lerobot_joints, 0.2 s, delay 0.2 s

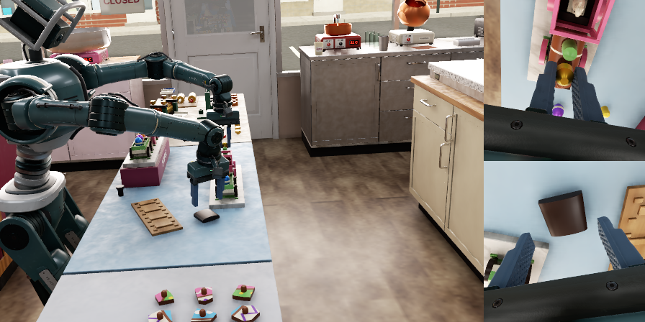R joints 95 37 -115 81 -69 67 96, 510 -189 912, -10 19 -98, -86 -51 0, 70. L joints 94 27 -103 71 -83 81 -47, 565 164 965, 0 1 -100, -100 0 0, 18. Torso joints 430. Base. Camera 591 -1632 1508, 2 95 -32, 100 -3 -5
{"right_j1.pos": 95.4, "right_j2.pos": 36.7, "right_j3.pos": -115.5, "right_j4.pos": 81.0, "right_j5.pos": -68.6, "right_j6.pos": 66.7, "right_j7.pos": 96.2, "right_grip.pos": 64, "left_j1.pos": 93.7, "left_j2.pos": 26.6, "left_j3.pos": -102.9, "left_j4.pos": 70.6, "left_j5.pos": -83.2, "left_j6.pos": 80.9, "left_j7.pos": -47.1, "left_grip.pos": 17, "t1.pos": 430.3, "forward.pos": 0.0, "left.pos": 0.0, "turn_left.pos": 0.0}

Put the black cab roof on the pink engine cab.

{"right_j1.pos": 90.4, "right_j2.pos": 34.3, "right_j3.pos": -116.5, "right_j4.pos": 79.0, "right_j5.pos": -70.9, "right_j6.pos": 62.3, "right_j7.pos": 96.8, "right_grip.pos": 60, "left_j1.pos": 92.7, "left_j2.pos": 26.5, "left_j3.pos": -103.2, "left_j4.pos": 70.4, "left_j5.pos": -83.8, "left_j6.pos": 79.9, "left_j7.pos": -47.1, "left_grip.pos": 14, "t1.pos": 430.3, "forward.pos": -0.2, "left.pos": 0.0, "turn_left.pos": 0.0}
